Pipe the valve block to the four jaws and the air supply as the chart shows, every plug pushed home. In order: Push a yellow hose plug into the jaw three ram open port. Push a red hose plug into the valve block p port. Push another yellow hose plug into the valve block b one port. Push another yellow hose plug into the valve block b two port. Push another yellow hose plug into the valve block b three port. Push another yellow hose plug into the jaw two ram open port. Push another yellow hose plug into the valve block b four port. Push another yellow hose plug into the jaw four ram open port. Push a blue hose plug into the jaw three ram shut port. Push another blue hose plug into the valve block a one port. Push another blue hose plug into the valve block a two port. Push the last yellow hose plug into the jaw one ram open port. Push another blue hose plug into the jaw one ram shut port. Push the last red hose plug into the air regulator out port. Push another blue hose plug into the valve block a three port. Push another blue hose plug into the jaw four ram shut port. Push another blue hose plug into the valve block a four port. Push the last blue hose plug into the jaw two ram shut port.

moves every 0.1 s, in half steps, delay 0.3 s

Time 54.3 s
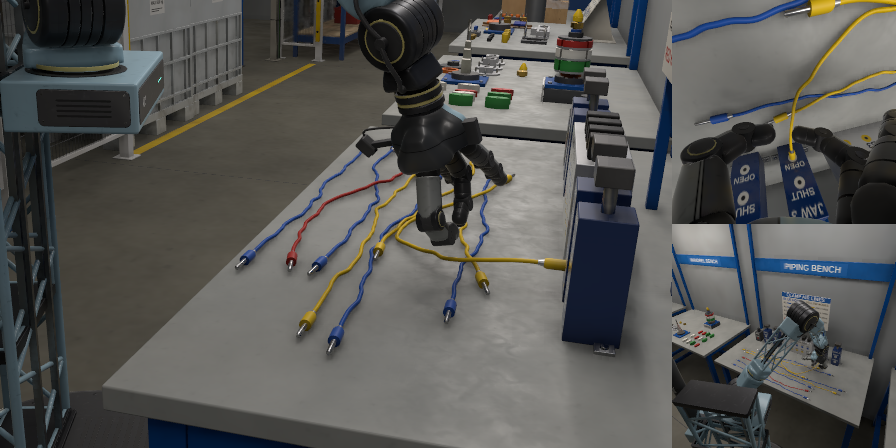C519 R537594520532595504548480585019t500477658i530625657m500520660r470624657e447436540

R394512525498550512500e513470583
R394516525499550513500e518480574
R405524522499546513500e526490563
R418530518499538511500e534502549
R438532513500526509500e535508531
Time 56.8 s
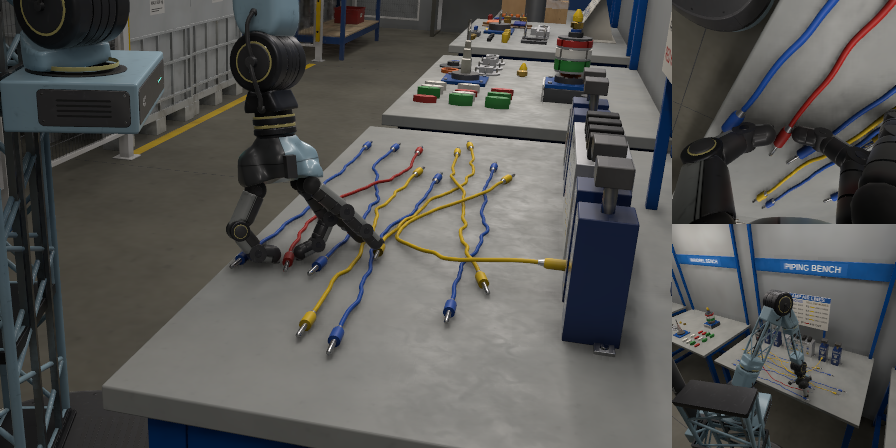C519 R486612532512598483593495537018t500478657i530625657m500520660r470624657e462433566

Rt500503501m500495500
Rt500499500i500499501m500497498
Rt500502499i500496504m500493497r500495504
Rt500505497i500493506m500490494r500493506
Ri500491507m500490495r500492506
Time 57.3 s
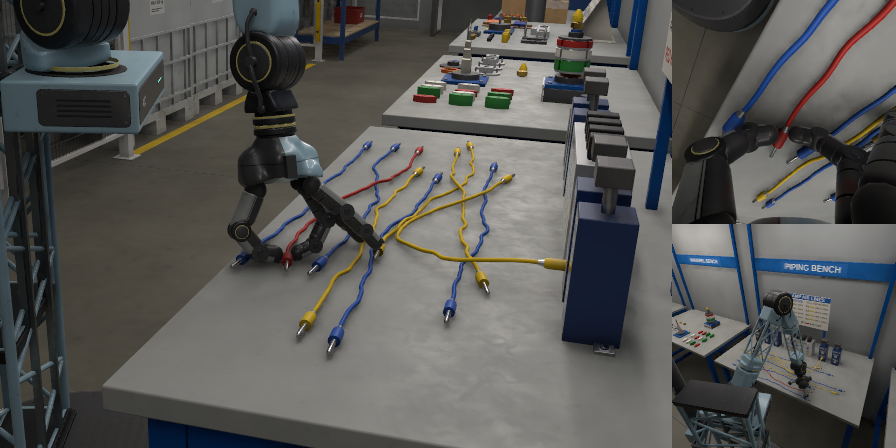C519 R486612532512598483593495537011t500481657i530625657m500515661r470624657e462432566

R499498502t500506498i500489509r500492506
R497488501i500488510r500492506
R497476498i500489508r500492505
R498464499i500492506m500491496r500492505
R500460500i500495503m500492497r500492505
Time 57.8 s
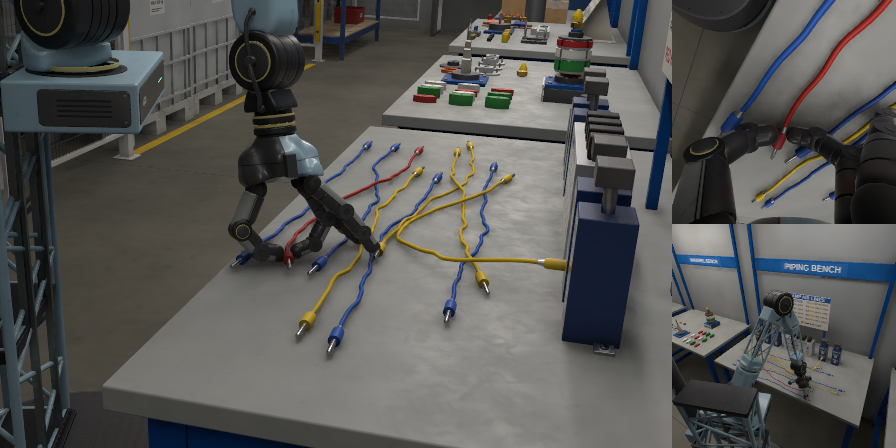C519 R487611532513598484593493536008t500481657i530617664m500513659r470613666e460431565

R500464500t500503499i500495503m500495498r500492505
R500478500i500499501m500496498r500492504
R502490501i500499501r500496502
Ri500500499r500499500
Ri500504497r500502499
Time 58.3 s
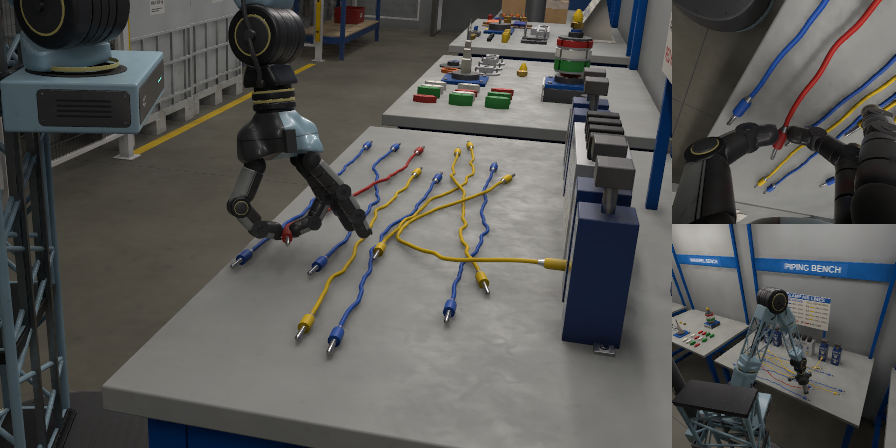C519 R486603532512598483593494537008t500481658i530607671m500513660r470601673e452425570

Ri500503498r500503499
R498502492503502499500i500498501
R491504479506506497500i500498501
R485506469507508495500
R485510469507508495500i500498501r500499500
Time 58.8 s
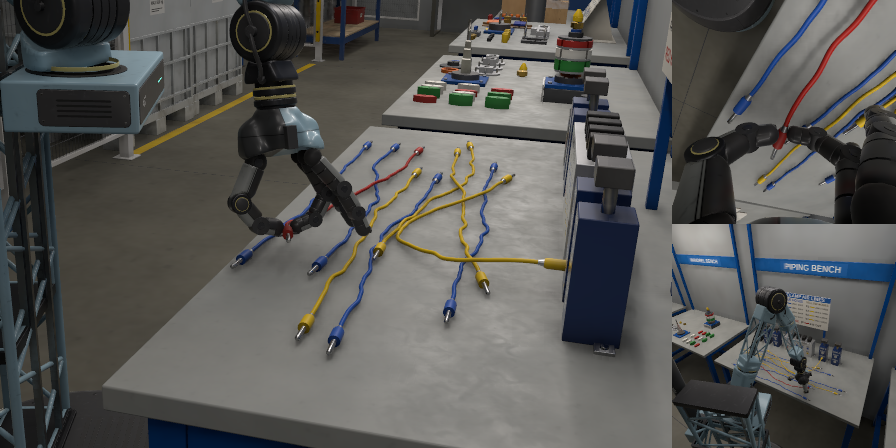C519 R486603532512598484593494536009t500481658i530609669m500513660r470602673e452425569

R486516472507508495500i500496502
R487520470510510494500
R487520470510510494500i500497502m500494497
R489524478508510493500i500497501m500495498
R494530490506508494500i500497501r500499501
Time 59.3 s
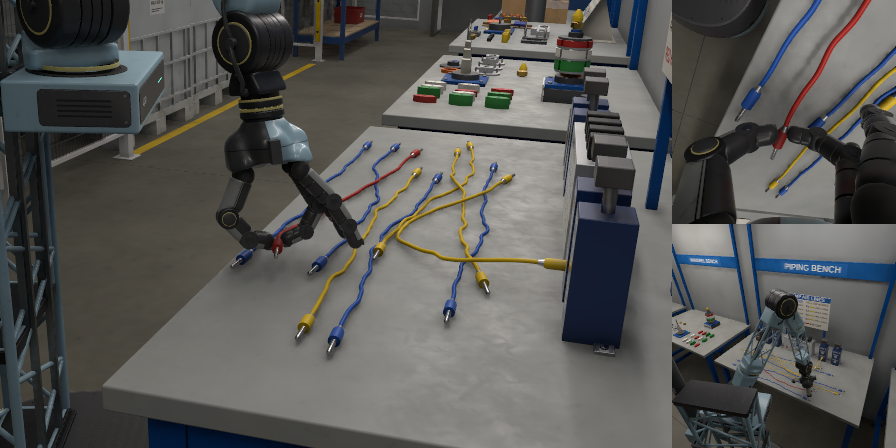C519 R483606524515598490595488528009t500481658i530604672m500514660r470601673e444428552

R498524496505506496500i500499500
Rr500501500
Ri500502499
hold
hold
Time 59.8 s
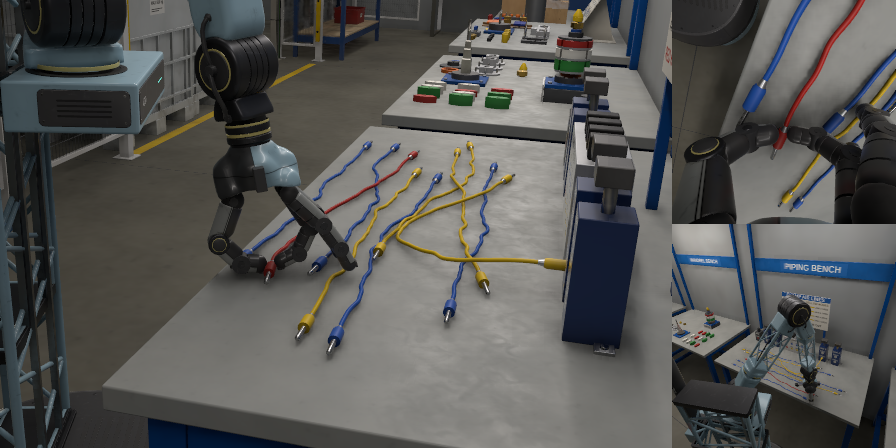C519 R482612521518598494596483521009t500481658i530601673m500514660r470601673e441433540

R498498499t500502499m500497498
Rt500501500i500499500m500499500
R500498500t500499500m500501500
R500498500
R500498500495500504500t500499500
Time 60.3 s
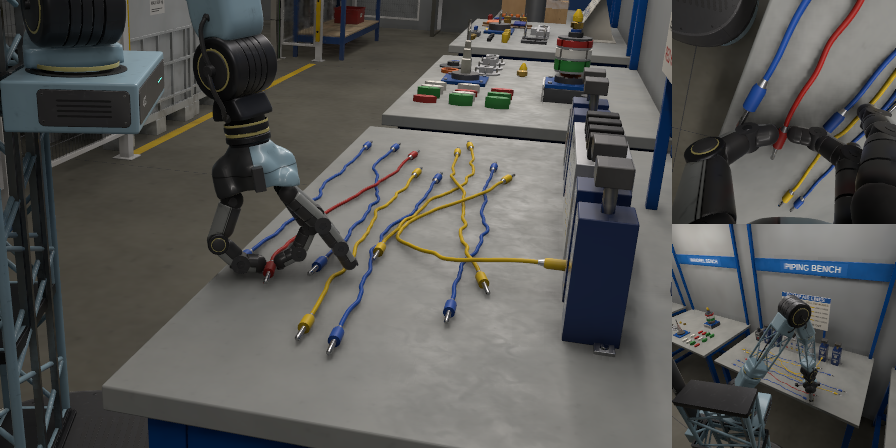C519 R482611521518598494596483521009t500481658i530602673m500514661r470602673e440432540

R498502499492502507500t500498500m500501500
R501504498491504508500t500496500m500504500
R500504496491504508500i500503499m500505500r500503498
R500502496488504509500
R501502498489504507500i500503499r500503498
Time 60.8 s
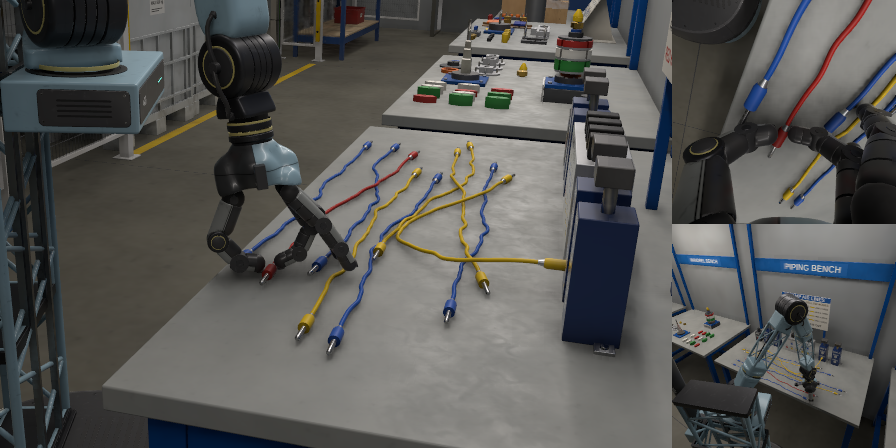C519 R481612521515598489597488520013t500479658i530601673m500516661r470602673e447432547

R501504498t500500499i500502499r500502499
R499506497t500501500
R499506497498500503500
Ri500498501
Ri500496502
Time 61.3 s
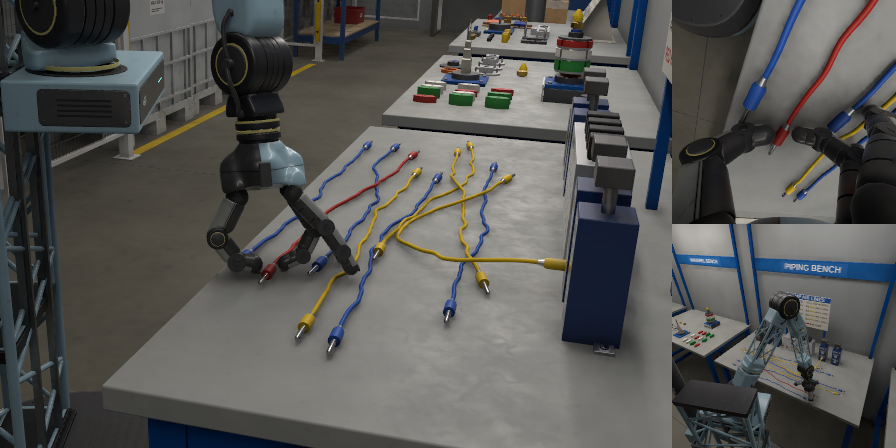C519 R481612520511598484598492519019t500477657i530608669m500520661r470606671e455433555

hold
Ri500503498m500499499r500506496
Rt500504500i500516489m500495499r500518486
R499504497t500505500
R500502496m500495500
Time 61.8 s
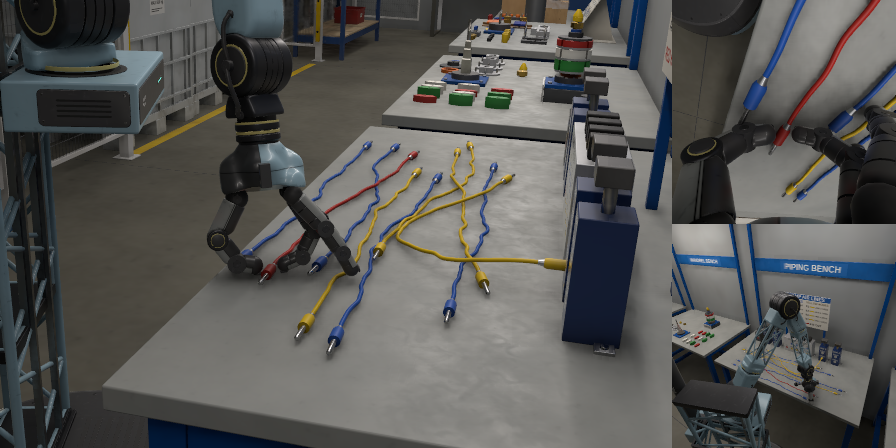C519 R481612520511598483598492519018t500478658i530609668m500519660r470607670e456433555

Rt500499500m500499500
R499500497t500502499i500499500m500494497r500498502
Rt500505497i500496504m500489494r500495504
Rt500509496i500492506m500485492r500492506
Rt500509495i500491507m500486493r500492506
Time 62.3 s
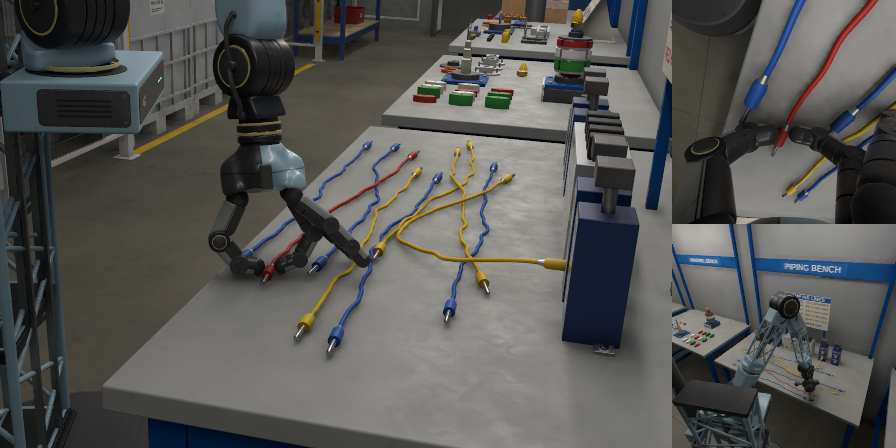C519 R481612519510598483598494519011t500481658i530622659m500515660r470624657e457433556

R500494500t500509495i500492506r500492506
R498484499t500510495i500492506r500492505
R498472499i500492506m500487493r500492505
R500462500i500492505r500492505
R500460500i500492505m500486493r500494504
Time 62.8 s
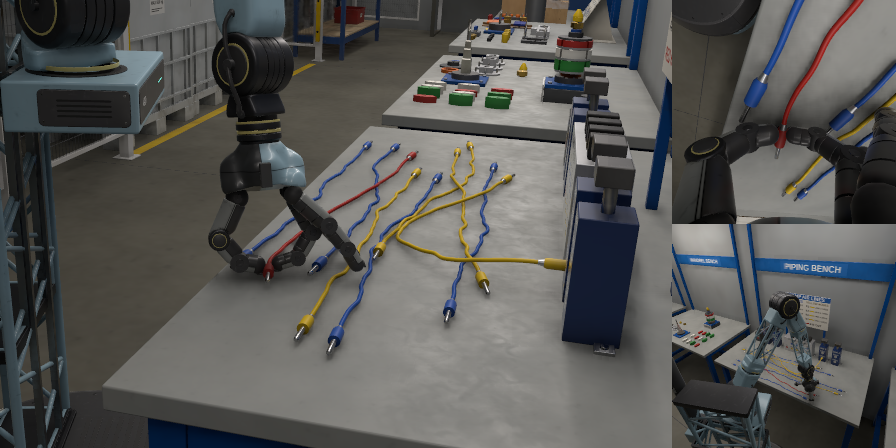C519 R481611519510598483598493519007t500482658i530615665m500512659r470612666e455432556

R499466502i500492505r500493504
R500478500i500492505r500493504
Ri500493504r500493504
Ri500496502r500494503
hold
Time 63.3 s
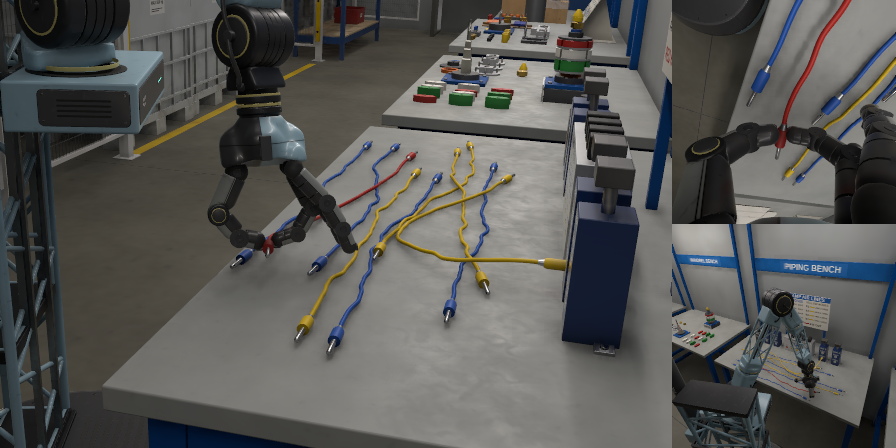C519 R481602519510598483598494519007t500482658i530603673m500513659r470601673e448426562

Ri500498501
R510496510500496500500t500510494m500485491
R526488526501488498500
R549482544502476497500i500499500
R567478556503466495500
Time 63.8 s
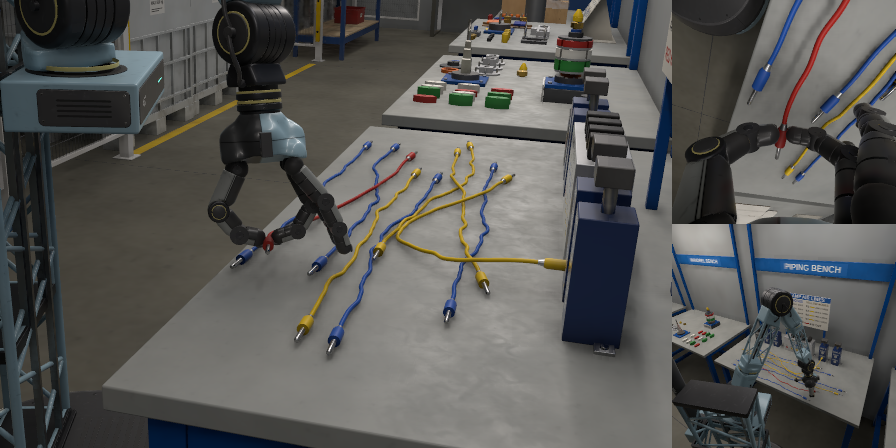C519 R482602520510598483598494520007t500482658i530598675m500512659r470595676e448426563

R585480564506456494500i500499500e485494498
R598482570507450495500i500498501e490502481
R607488567508448493500
R611494563508448493500
R613500560510446494500
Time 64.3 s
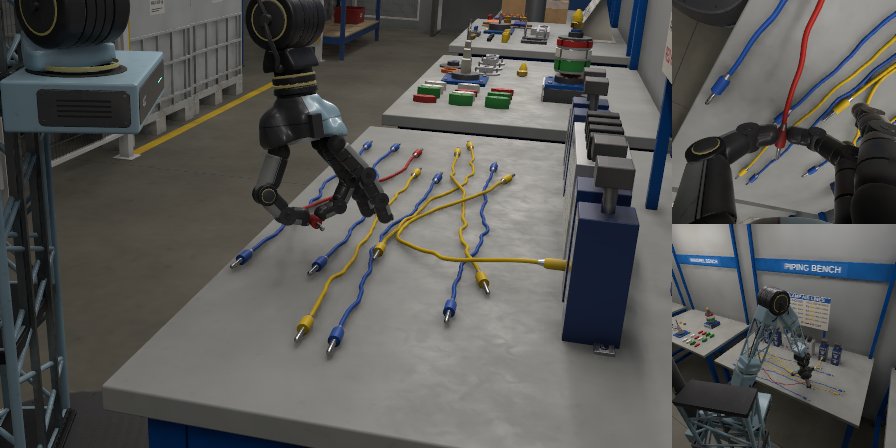C519 R501597535518598491586489550007t500482658i530596676m500512659r470595676e446424564

R616502559510446494500
R614500558510448494500
R613500560512448495500
R611500568512446495500
R604502575513448498500
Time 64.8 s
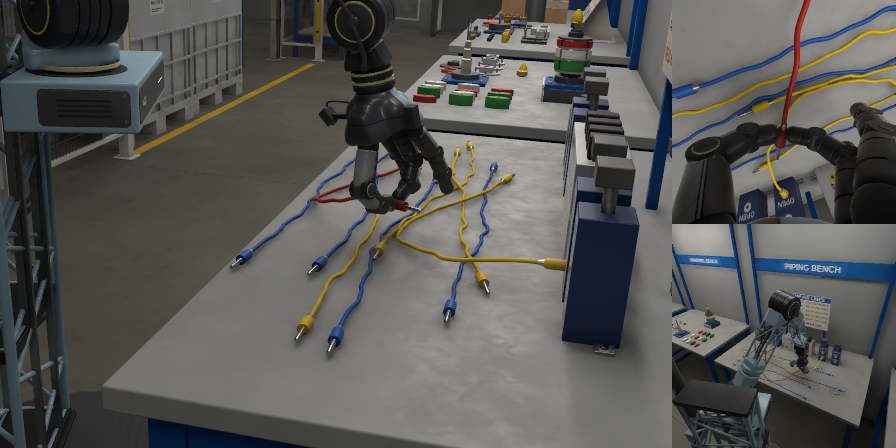C519 R530596552522597508552482584007t500482658i530595676m500512659r470595676e452432551

R592502589510456499500
R581502601508470498500
R569500610504482498500
R560500612
R562502613
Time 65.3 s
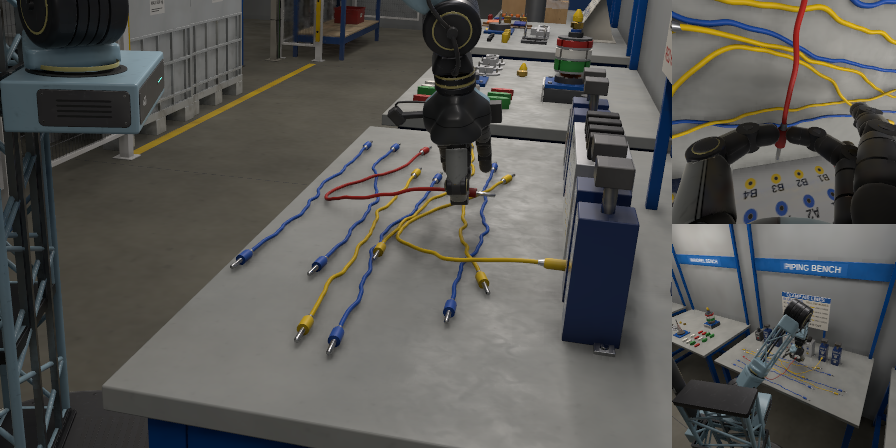C519 R556596574516596524513474596007t500482658i530595677m500512659r470595676e466448541

R565508608
R568518587
R569528557
R560532527e548544525
R546528508e534536513
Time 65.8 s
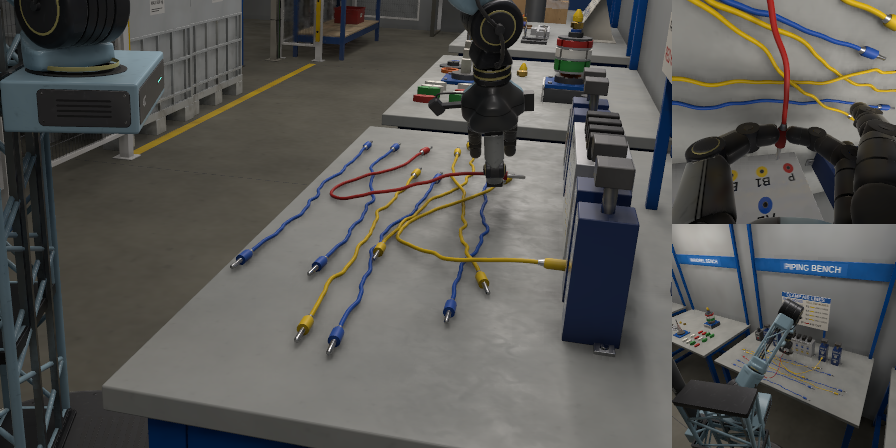C519 R573598602515596525510473596007t500482658i530595677m500512659r470595676e483454557

R526518499e519522504
R511508497e507508499
Re501502498
hold
hold
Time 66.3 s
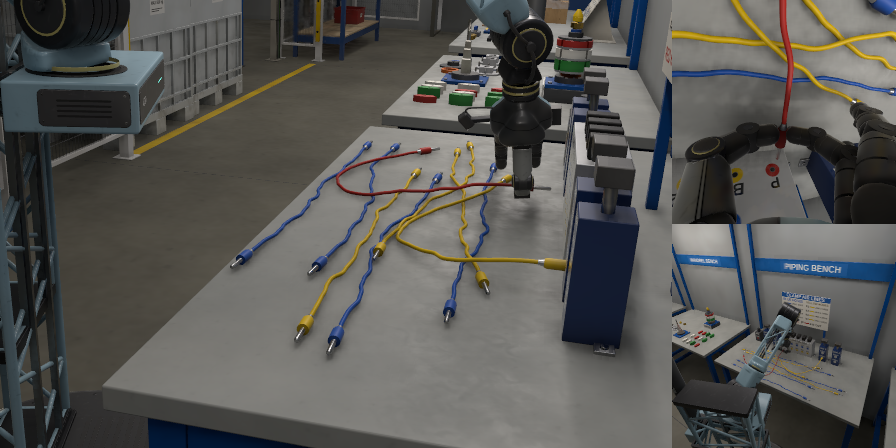C519 R584604605515596525510473596007t500482658i530595677m500512659r470595676e491462560

hold
hold
R513498494503506499500
R527496490503510499500
R524498490502508501500
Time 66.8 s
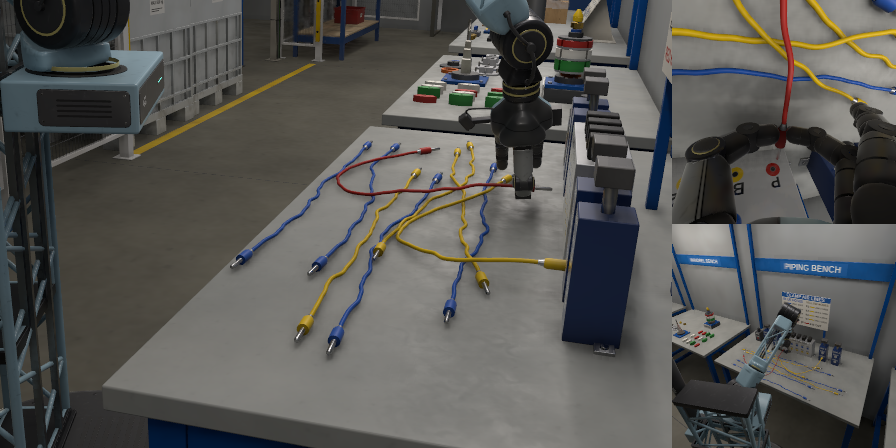C519 R584604605516596525510473596007t500482658i530595677m500512659r470595676e491462560

R514498496
R511498497
R511498497
R511500497
R511498497
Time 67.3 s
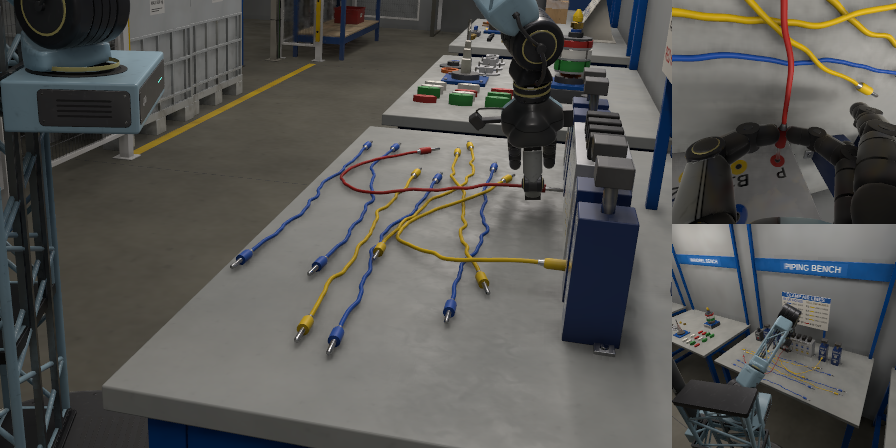C519 R589604604516595526515472595007t500482658i530595677m500512659r470595676e492464560

R509498496
R508498498
R510498499
R511498497
R512500495
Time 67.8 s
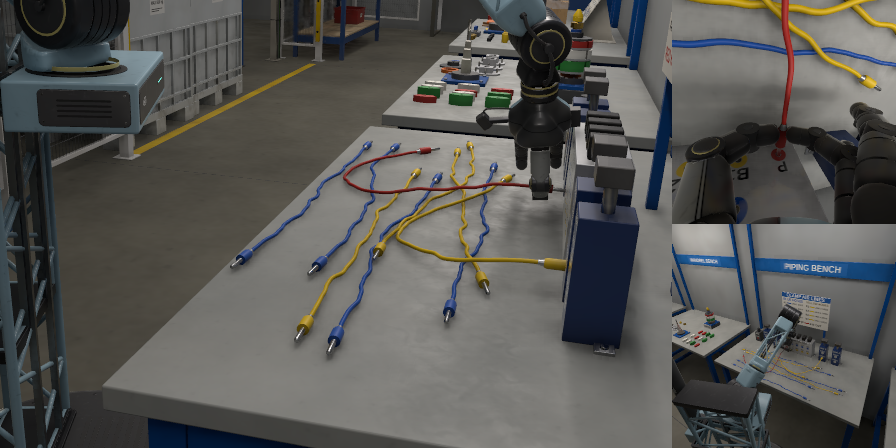C519 R591604603516595526515472595007t500482658i530595677m500512659r470595676e493466560

R513498498
R510498499
hold
hold
Rt500508496m500488494
